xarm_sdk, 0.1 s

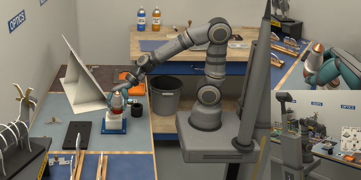R 447 69 994, 6 52 -85, 99 -11 0, 37, tips 12 13 105, 17 63 105, 3 62 105. Base. Camera 398 1151 1648, -2 -88 -47, -100 2 1
arm.set_servo_cartesian([446.5, 69.2, 994.4, 179.8, -31.7, 84.0])
arm.set_gripper_position(391)
arm.move_thumb(12.1, 12.8, 104.5)
arm.move_index(17.4, 62.6, 105.2)
arm.move_middle(3.5, 62.4, 105.2)
base.move(0.0, 0.0, 0.0)

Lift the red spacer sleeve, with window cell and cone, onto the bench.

arm.set_servo_cartesian([436.5, 108.2, 956.3, 179.9, -32.1, 92.4])
arm.set_gripper_position(234)
arm.move_thumb(14.8, 40.6, 97.3)
arm.move_index(16.8, 44.3, 100.3)
arm.move_middle(3.4, 52.2, 102.1)
base.move(0.0, 0.2, 0.0)
